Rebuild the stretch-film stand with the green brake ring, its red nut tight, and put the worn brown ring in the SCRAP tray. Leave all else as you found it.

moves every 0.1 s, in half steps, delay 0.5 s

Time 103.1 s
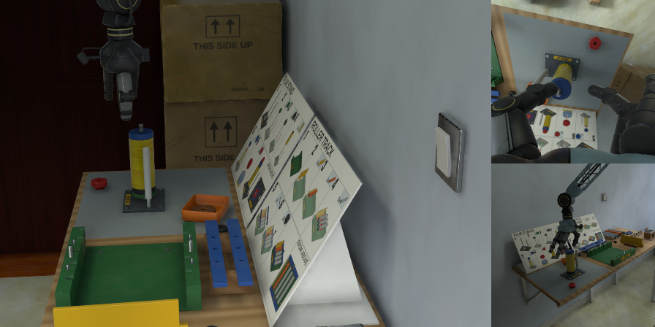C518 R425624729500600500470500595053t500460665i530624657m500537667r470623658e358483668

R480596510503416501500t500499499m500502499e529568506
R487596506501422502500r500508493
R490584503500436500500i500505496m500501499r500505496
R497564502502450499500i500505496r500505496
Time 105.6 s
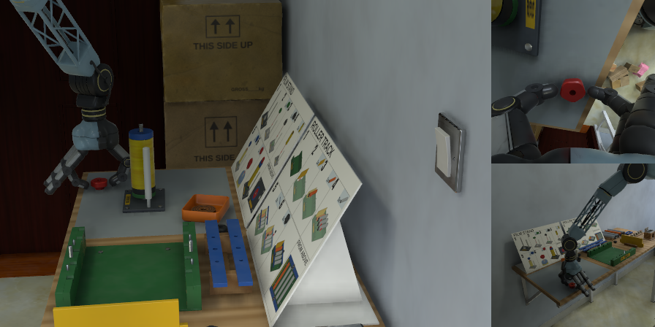C518 R405676742500600500405500469048t500463659i530625657m500535661r470623659e366524672

Rt500505499i500498502m500497498r500499500
R501498497i500493506m500496498r500495504
R501494497i500492507m500495498r500493506
R500488500t500504499i500492506r500495504
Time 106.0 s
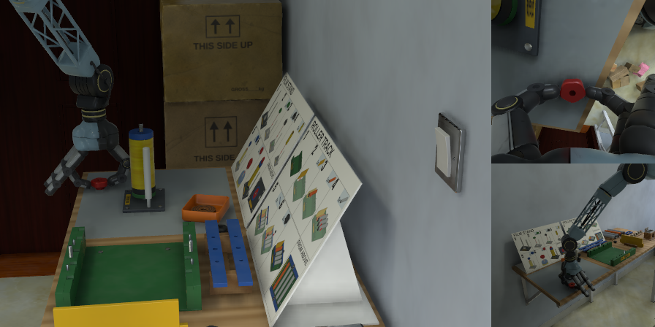C518 R405676743500600500405500469040t500466658i530625657m500529660r470623659e366524672

R500474500i500493506r500497502
R500458500500498500500i500494505r500497502
R500436500500494500500i500493505e493442497
R501422497500488500500i500497502r500496503
R502408496500482500500
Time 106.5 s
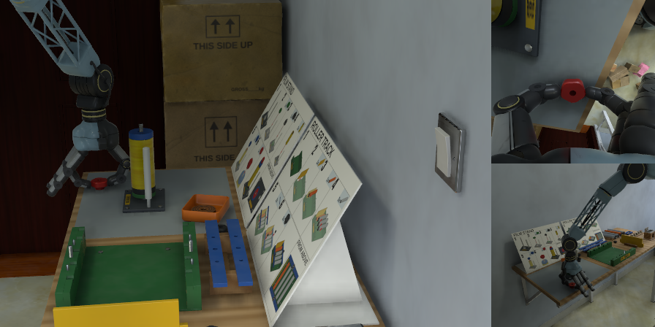C518 R405676742500600500405500469038t500468658i530621661m500529660r470617664e367523672

R509402492498476501500
R516400488498474501500r500501499
R523402484498472501500
R535406477498470501500e518434464
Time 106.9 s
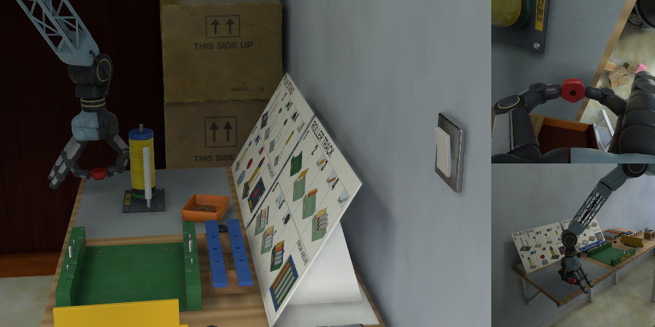C518 R406668742500600500406500467038t500468658i530611668m500529660r470612667e366515671

R547414469498470501500e523442460
R558428460498470501500e538456451
R568442454498470501500e560472436
R573460451500472500500e576488424
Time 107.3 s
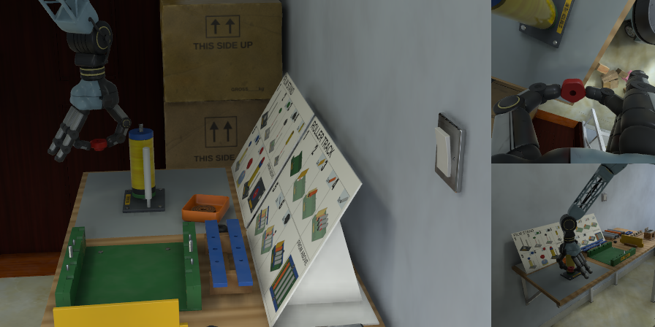C518 R407647741501600500412501452038t500468658i530607671m500529660r470609670e368498667

R573474451500476500500e581504421
R560488459499482503500e567516434
R545494470501486502500e550516451
R528496481500492500500e531512467
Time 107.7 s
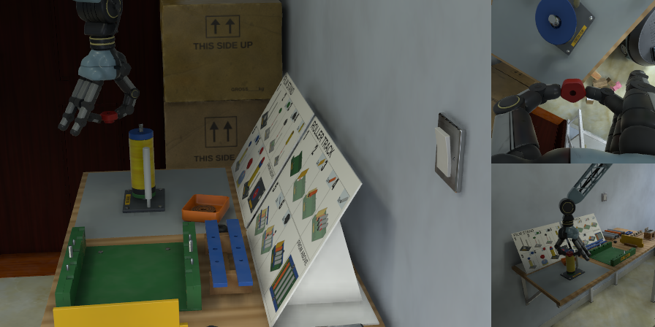C518 R417629735501600500426501433038t500468658i530607671m500529660r470606671e373485658

R515500486500496500500e522510478
R509500492500498500500e515508486
R505500497e512506488
hold
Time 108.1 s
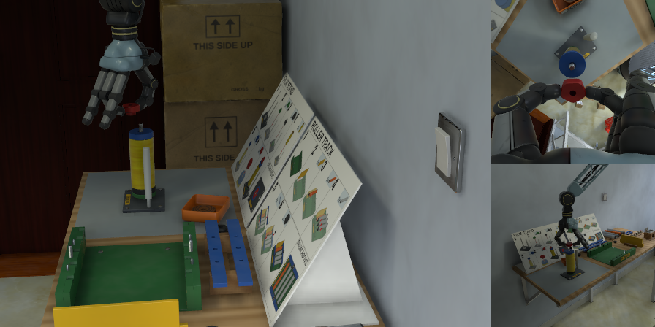C518 R432623725500600500439500421038t500468658i530607671m500529660r470606671e389485642

hold
hold
hold
R499512498
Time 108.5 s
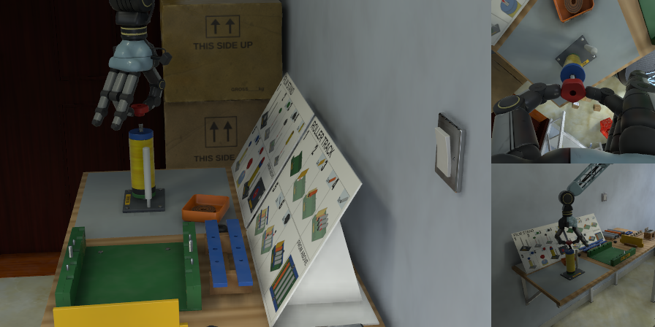C518 R436622722500600500443500418038t500468658i530607671m500529660r470606671e394487637

R497524499
R498528501500498500500
R498524501
R499518498
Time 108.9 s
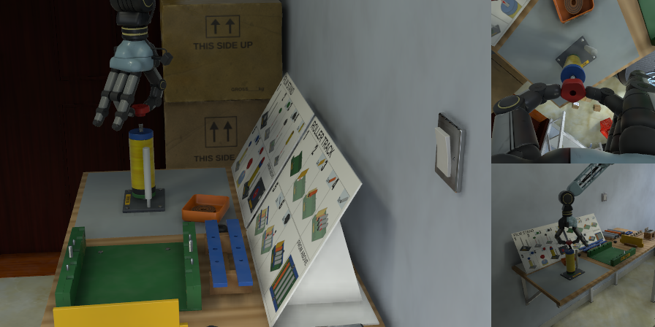C518 R437622722500600500443500418038t500468658i530607671m500529660r470606671e395487636

R500510500
R499506498
R499502498
hold
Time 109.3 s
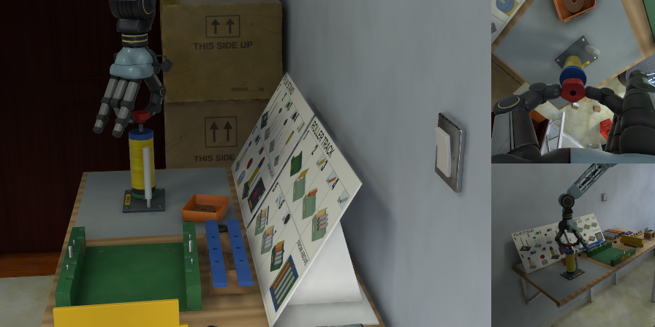C518 R436626722500600500443500418038t500468658i530607671m500529660r470606671e395490637

hold
hold
R500504500t500505498i500505496m500493498r500505496
R500510500t500509496i500506496m500486495r500506496
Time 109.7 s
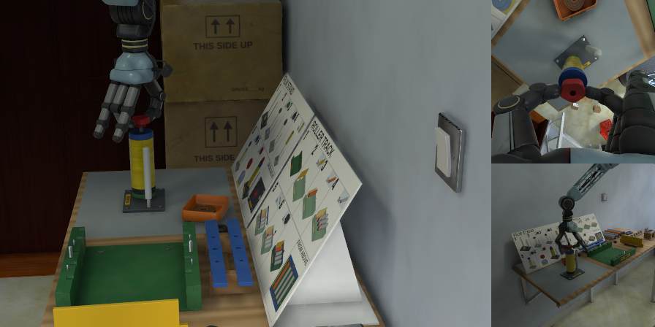C518 R436629722500600500444500417038t500468658i530607671m500529660r470606671e396492637

R500510500t500513494i500505497m500479491r500505496
R499508498500506500500t500514494i500503498m500479490r500503498
R499504498500528500500i500499500m500479491
R499502498500554500500i500498501r500495503
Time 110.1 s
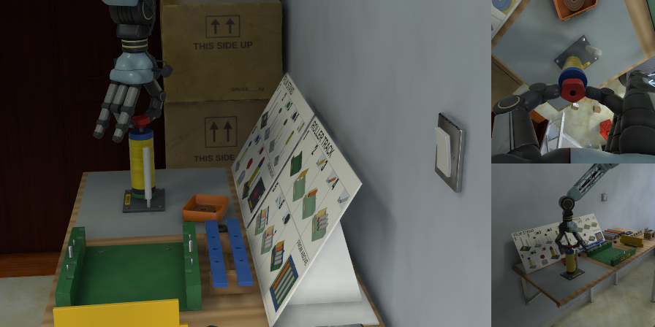C518 R436629722500600500444500417038t500468658i530607671m500529660r470606671e396492637

R499502498500576500500i500497502r500496502
R499502498500588500500i500494503r500497502
R499502498500594500500i500495503r500496502
R499502498500596500500
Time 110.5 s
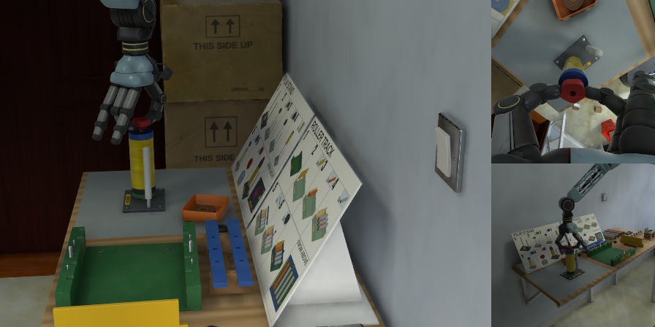C518 R437631722500600500440500420036t500469657i530610669m500528659r470610668e396493638

R498502497500596500500i500496502
R498502497499596498500r500496502e467490531
R498502497500596500500
R498502497500596500500i500497501r500496502
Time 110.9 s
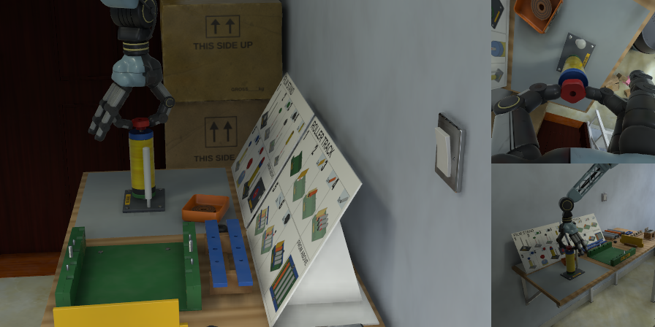C518 R437631722500600500406500466036t500469657i530605672m500528659r470607671e392492641

R497502495500598500500
R495500496500598500500i500497501r500497501
R495500496500598500500i500496501e463494532
R495500496500600500500
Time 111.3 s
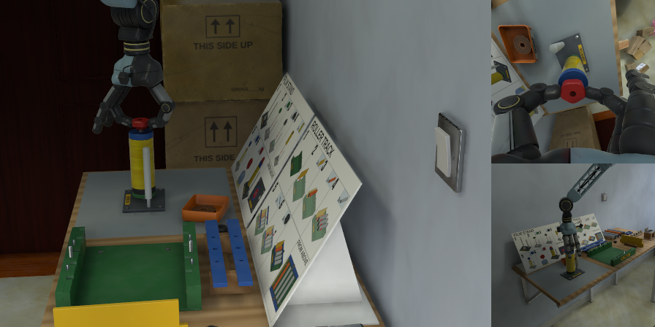C518 R437631723500600500407500536036t500469657i530600674m500528659r470601674e387490647

R493500497499600498500r500498501
R493500497500600500500
R495500499500600500500
R495500499500598500500
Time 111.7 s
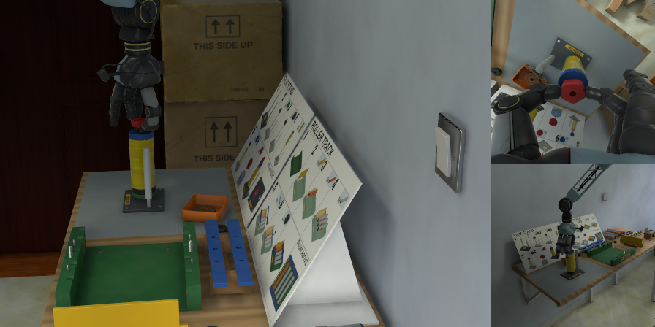C518 R438631722499600500455500589036t500469657i530597675m500528660r470597676e382489652

R493500500500598500500
R493500500500598500500
R494500501500596500500e460508531
R494500501500596500500
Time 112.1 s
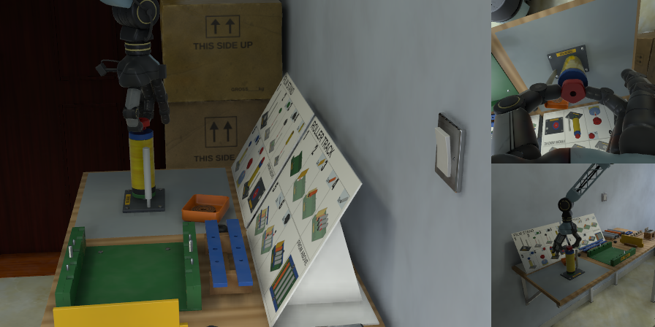C518 R438631722499600500528500596036t500469657i530594676m500528660r470595676e375488658

R494500501500596500500
R494500501500594500500
R495498503500594500500
R495498503500592500500
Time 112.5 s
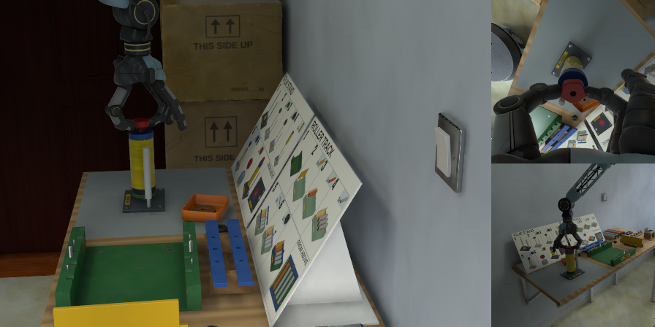C518 R437632721499600501585500553036t500469657i530594676m500528660r470595677e369489663

R497498502500592500500
R497498502500592500500e470518523
R498498504500592500500
R498498504500590500500
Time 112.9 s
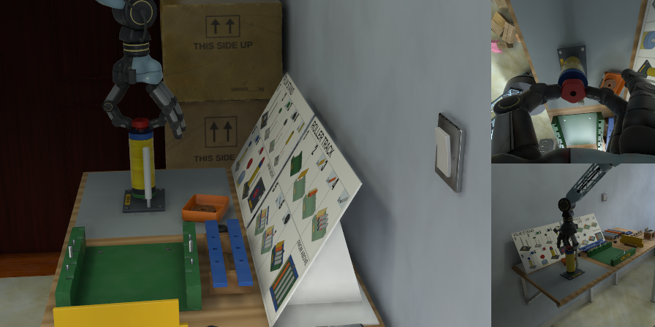C518 R437632721500600501599500485036t500470657i530594676m500528660r470595677e362491668

R497498502500588500500
R497498502500586500500e472520519
R498498501502586499500
R498498501502588499500
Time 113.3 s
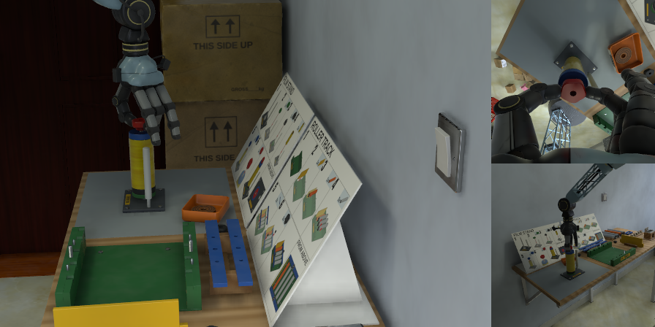C518 R436632721500600500566500425036t500470657i530594676m500529660r470595677e356494673

R498498501500588500500t500508497m500486495e462540525
R499500498500590500500t500501499m500497499e441570538
R497498499500592500500t500500499m500500501e435588539
R498498501502576499500t500500499m500501500e453566526
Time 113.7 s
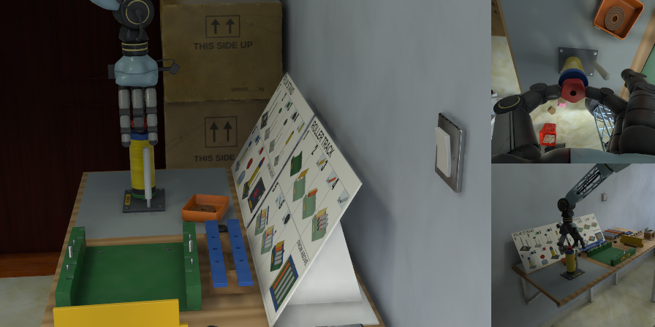C518 R436632722500600500505500400036t500470657i530594676m500528660r470595677e351498677

R500500500502552499500t500500499
R501498497502528499500m500501499
R500500496500510500500t500497500i500504498m500505499r500504498
Rt500493505i500516492m500508503r500516491
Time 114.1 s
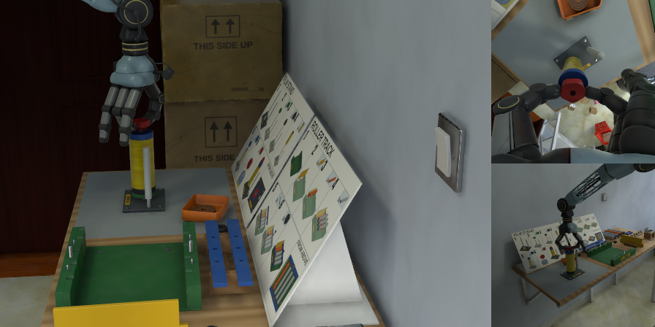C518 R436632722500600500449500414037t500468658i530594676m500528660r470595677e342507682

R501500497t500492506i500520489m500506504r500522487
Rt500495504i500516490r500519488
R500500500500498500500t500499500i500515489r500514489
R499500498500478500500t500501499i500510493r500509493
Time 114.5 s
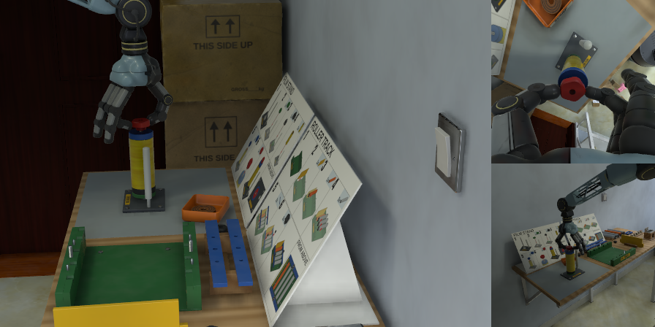C518 R436632722500600500417500444040t500466657i530594676m500530660r470595677e336516685

R499498498500450500500i500508494r500506495
R501498497500428500500i500504497e523464488
R502500499500414500500e551432472
R502498499500408500500r500503497e565420461
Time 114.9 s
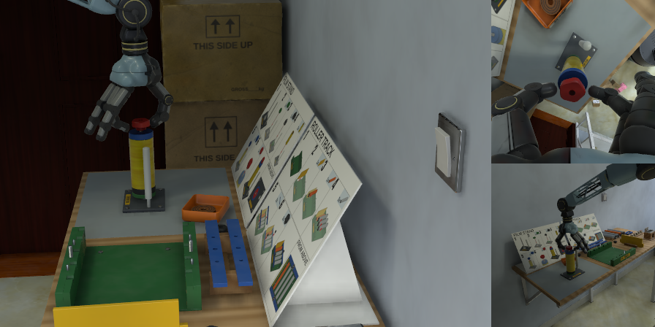C518 R436632722500600500417500444054t500459662i530614665m500537664r470616664e337516685

R500494500500410500500e554438465
R498496501500412500500
R498498501500414500500
R501500497500414500500
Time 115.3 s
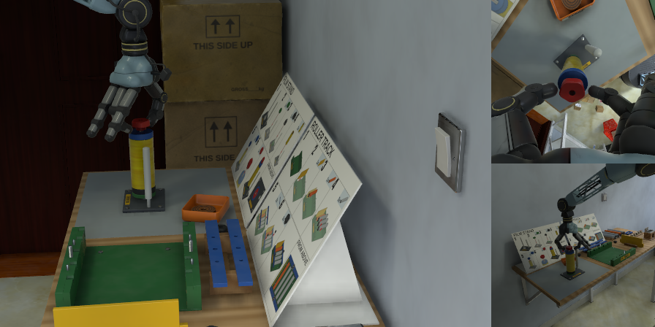C518 R436632722500600500440500420053t500461662i530624658m500537664r470623659e339512684

R502498496500412500500
R499498498500412500500e518486487
R498500501500412500500
R498500501500410500500
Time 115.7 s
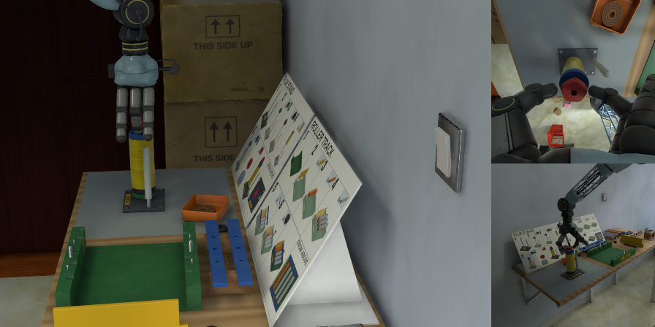C518 R436632722500600500513500401053t500461661i530625657m500537664r470622659e350499677

R503498498500410500500
R501498497500410500500
R499500498500408500500
R497498499500408500500e525490483
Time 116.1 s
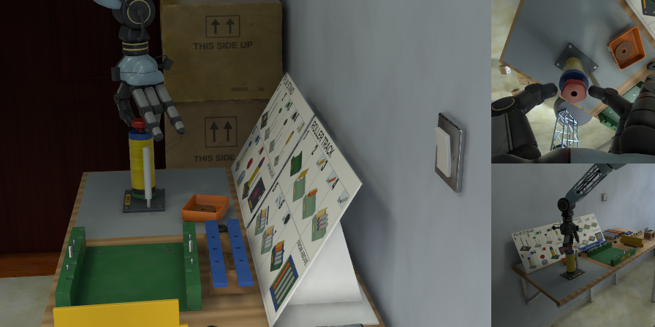C518 R436632722500600500571500430053t500461661i530625657m500537664r470622659e355495674

R501498497500408500500
R499500498498406501500
R502500499498406501500
R502500499500406500500
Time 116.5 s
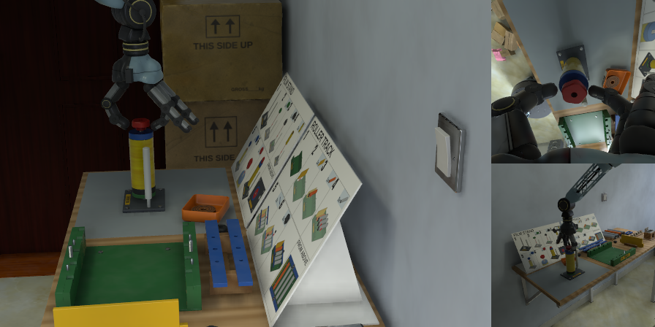C518 R436632722500600500600500491053t500461661i530625657m500537664r470622659e361492669

R499498498500406500500
R499498498500406500500
R500498500500406500500e524496478
R500500500500404500500
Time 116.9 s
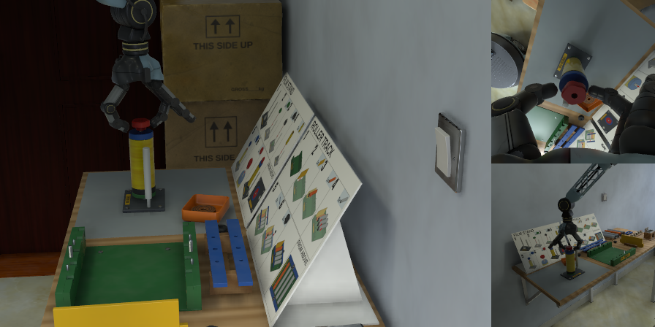C518 R436632722500600500581500559053t500461661i530625657m500537664r470622659e366490665

R499500498500402500500
R501498497498402501500
R501498497498402501500
R500500500500402500500
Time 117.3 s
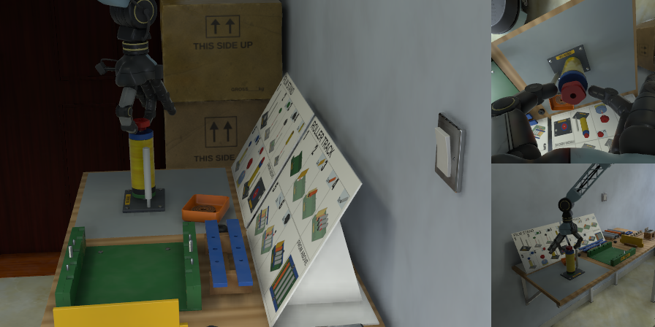C518 R436631722500600500522500597053t500461661i530625657m500537664r470622659e373488659

R500500500500404500500e526504477
R500500500500404500500
R498500501501406502500
R501500497501406502500
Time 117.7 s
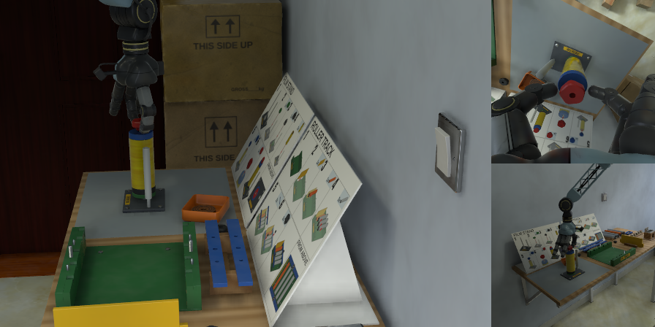C518 R437631722500600500459500591053t500461661i530625657m500537664r470622659e379488654

R501500497500406500500
R499500498500406500500t500502498m500498498r500502498e521508480
R498500501500408500500t500505497m500495496
R498500501500408500500t500505497
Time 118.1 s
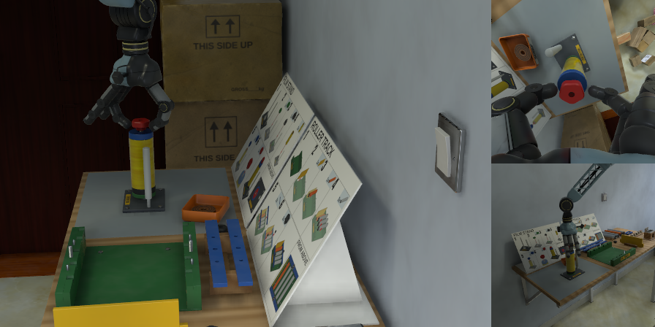C518 R437631722500600499405501531053t500461661i530625657m500537664r470622659e385489648

R501500497500418500500m500496498r500503497
R499498498500440500500m500496499
R500498500500466500500t500501500m500495500
R498500501500486500500t500497502m500495500
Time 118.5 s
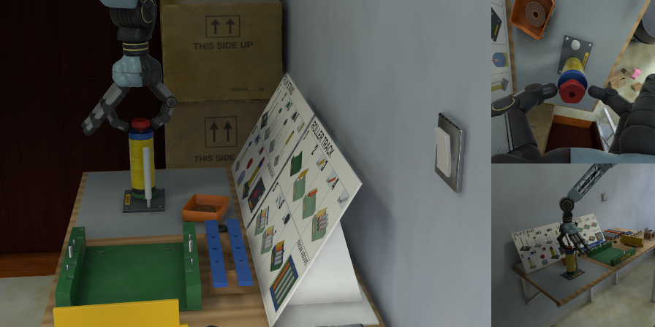C518 R437631722500600500408500461051t500462660i530625657m500536663r470622660e391491643

Rt500501501m500499500
Rt500508498i500498501m500493497r500502498
Rt500513495i500495504m500485493r500499501
R502500499500516500500t500516494i500493506m500479490r500495504
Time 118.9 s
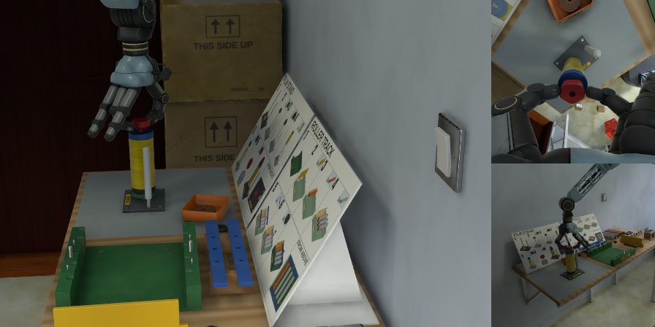C518 R437631722501600500441500419042t500465658i530625657m500530660r470621660e395493638

R501498497500542500500t500514494i500492506r500493505
R499498498500566500500i500492506r500492506
R499498498500584500500i500492506r500492505
R499498498500592500500i500492505r500492505
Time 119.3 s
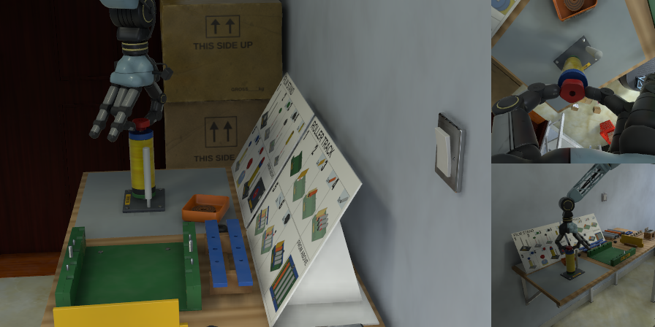C518 R437631722501600500444500417038t500467658i530623659m500528660r470620661e396493638

R499498498502596499500i500492505r500494504
R498498497502596499500i500492505r500493504e470484528
R498498497500596500500i500492505
R498498497500596500500t500514494i500493504r500497502
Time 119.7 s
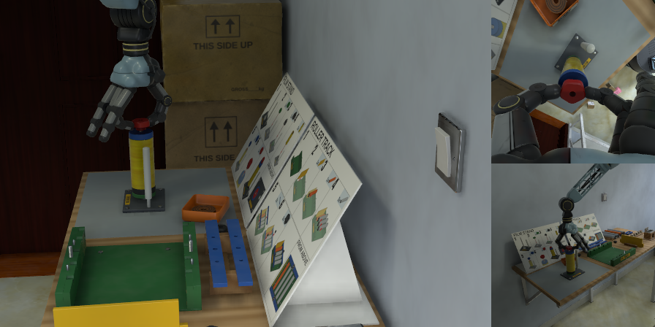C518 R437631722500600500418500443036t500468658i530614666m500527659r470612667e394492640

R497498495500596500500r500497501
R497498495500596500500
R495498496500598500500
R495496496500600500500i500498501r500497501
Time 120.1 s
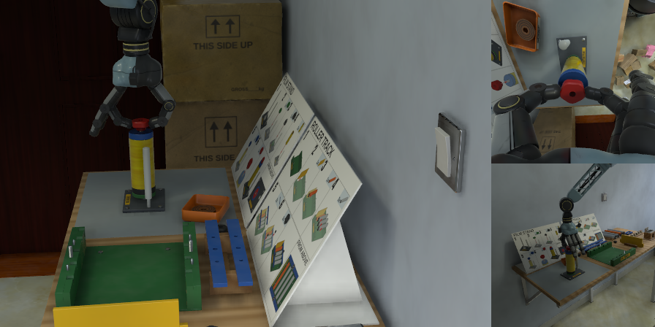C518 R437631722500600500400500510036t500468658i530604672m500527659r470603673e389490645

R495498496500600500500r500496502e463494532
R493498497500600500500
R493496497499600498500
R493498497499600498500
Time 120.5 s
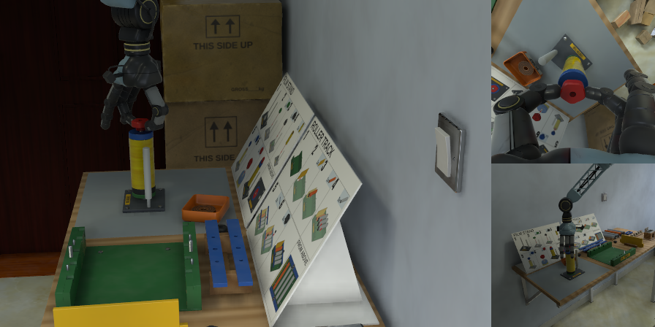C518 R437632722500600500432500573036t500469658i530599675m500528659r470599675e383489650

R495498499500598500500
R493496500502596499500
R493498500502596499500
R494498501500596500500e464508529
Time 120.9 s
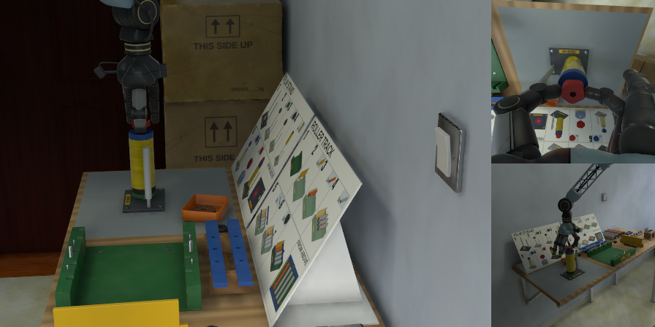C518 R437632722499600500500500600036t500469658i530597676m500528659r470595676e377489656

R494496501500594500500
R494496501500594500500
R495498503500596500500
R495496503500596500500
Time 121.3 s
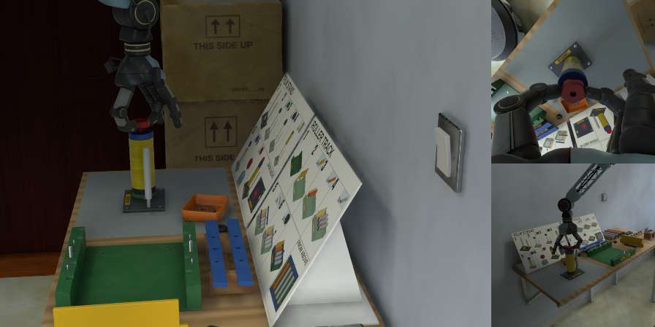C518 R437632722500600500567500575036t500469658i530597676m500528659r470595676e371489661

R495496503500594500500
R497498502500592500500e464518526
R497496502500592500500
R498496504500590500500
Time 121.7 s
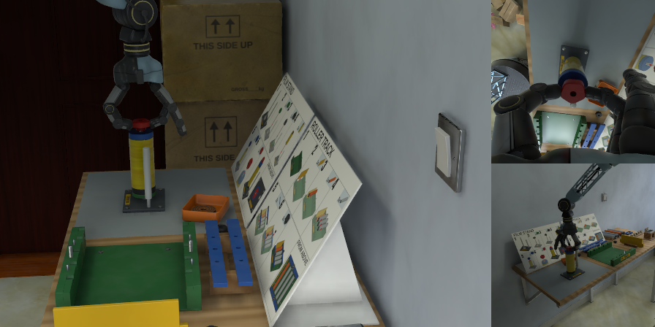C518 R437632721499600501599500513036t500469658i530597676m500528660r470595676e364491667

R498496504500590500500
R498496501500590500500
R498498501500588500500
R498496501502588499500e474518518
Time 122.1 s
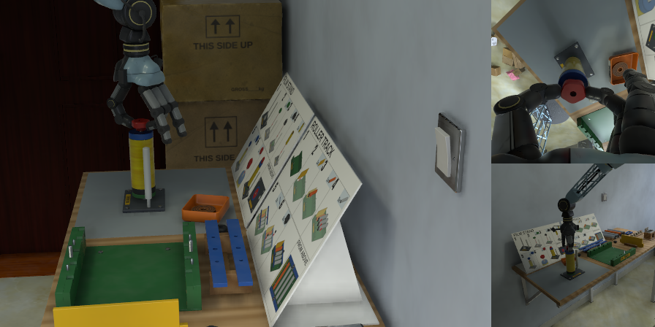C518 R437632721500600500584501446036t500469658i530597676m500528660r470595676e358494671

R498496501502588499500
R498498501500588500500t500512495m500481491e474526518
R499498498500590500500t500505498m500491497e453550531
R499498498500592500500t500499500m500499500e437574538
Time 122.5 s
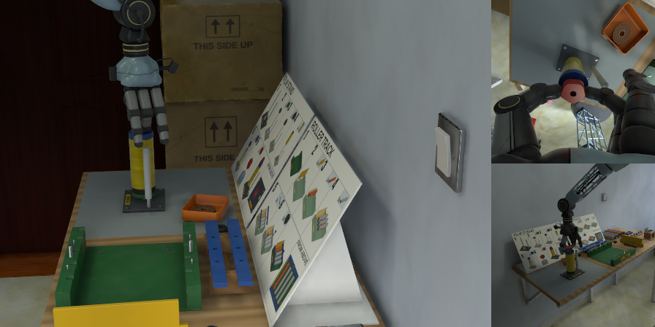C518 R436632721500600500531500405036t500469658i530597676m500528660r470595676e353497675

R497498499500586500500m500501500e441580533
R500498500500566500500
R501500497502542499500t500500499m500501500e484522508
R501500497502520499500t500499499m500502500
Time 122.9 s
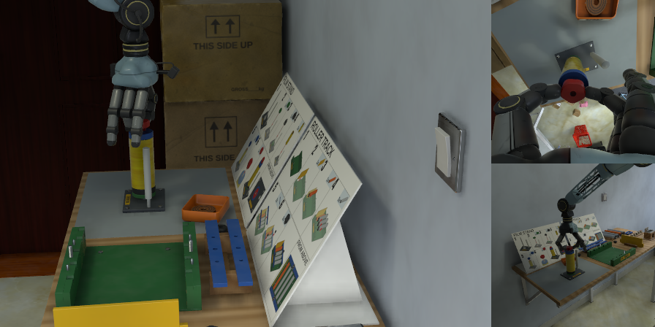C518 R437632722500600500466500406036t500469658i530597676m500528660r470595676e348502679

R499500498t500495500i500505497m500505500r500505497
Rt500494503i500515491m500507504r500517491
Ri500516490r500522486
Rt500498502i500516489r500518488
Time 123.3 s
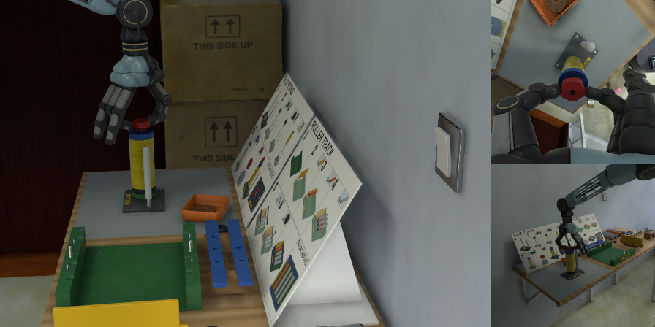C518 R436632722500600500420500439040t500467659i530597676m500530660r470595676e337516685

Ri500514490r500513490
R500500500500480500500i500511492r500509493
R499500498499454498500i500506495
R499500498497430499500t500500501e522466489
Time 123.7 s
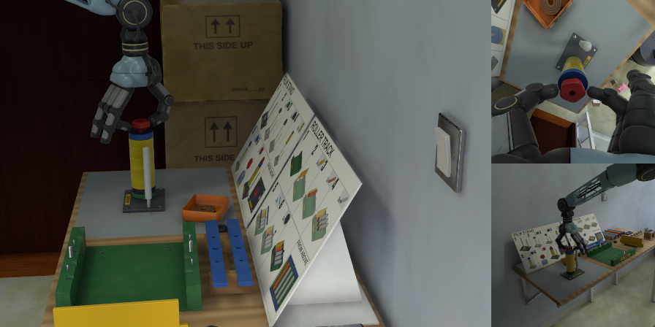C518 R436632722500600500417500444050t500462659i530606671m500536662r470606671e336517686

R499500498498414501500e551430472
R502496499500408500500i500501499r500501499e567412460
R502496499500410500500
R498496501500412500500
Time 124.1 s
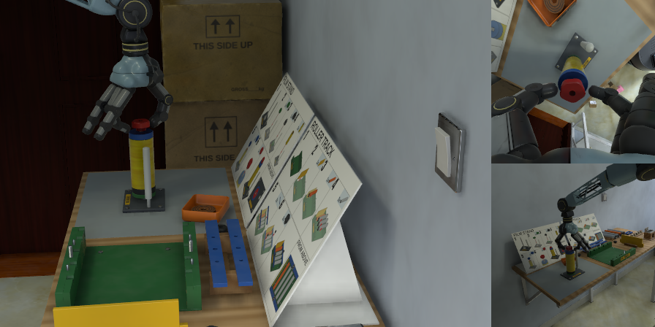C518 R437632722500600500424500435053t500461661i530623659m500538664r470622659e337516685

R498498501500414500500
R500498500500414500500
R501500497500414500500
R499498498500412500500
